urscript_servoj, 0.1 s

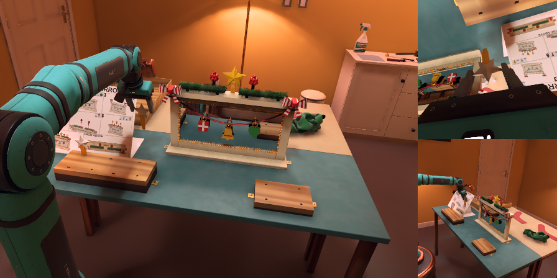R joints -5 -9 104 -3 61 4, 655 41 259, 39 -2 -92, -3 100 -3, 61. Base. Camera -316 -377 739, 85 14 -50, 19 -98 5
servoj([-0.0880, -0.1507, 1.8187, -0.0592, 1.0691, 0.0725])
rq_move(113)
set_base([0.000, 0.000, 0.0000])

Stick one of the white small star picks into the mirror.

servoj([-0.0001, -0.1191, 1.7264, -0.0482, 1.1155, -0.0171])
rq_move(135)
